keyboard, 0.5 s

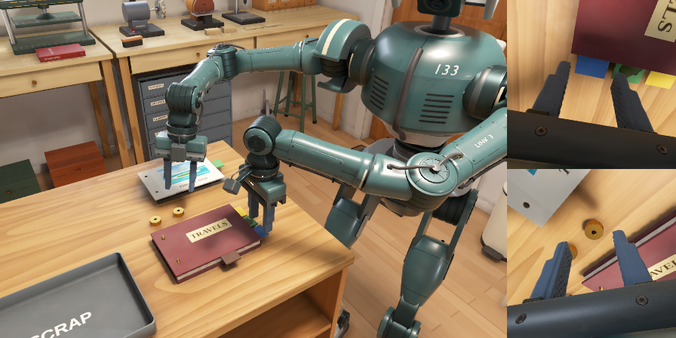R -168 542 756, -10 98 -16, 99 10 -3, 44. L 22 563 657, 0 100 0, -54 0 84, 44. Base. Camera 617, 1 55 84, 100 -1 0

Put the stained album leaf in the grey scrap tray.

R> d6 r6 w32 k15 e35 j5
